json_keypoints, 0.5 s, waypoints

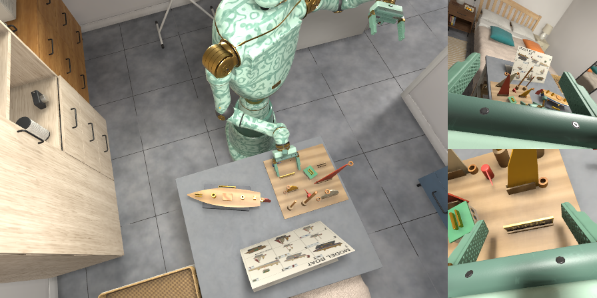R 464 -194 65, 71 -31 -63, -41 -91 0, 102. L 387 306 570, 70 -70 -13, -66 -70 27, 110. Base. Camera 627 -636 1414, -33 19 -93, 64 76 -7
{"right": {"points": [378.6, -156.8, 140.5, 488.5, -138.5, 64.9, 439.0, -250.0, 64.4]}, "left": {"points": [302.6, 390.0, 584.7, 344.2, 260.1, 587.4, 429.4, 351.6, 551.9]}, "base": [0.0, 0.0, 0.000]}

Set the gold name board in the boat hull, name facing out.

{"right": {"points": [390.8, -162.6, 115.3, 500.7, -144.0, 39.8, 451.4, -255.5, 39.0]}, "left": {"points": [302.2, 389.9, 584.8, 343.7, 259.9, 587.5, 429.0, 351.4, 552.1]}}
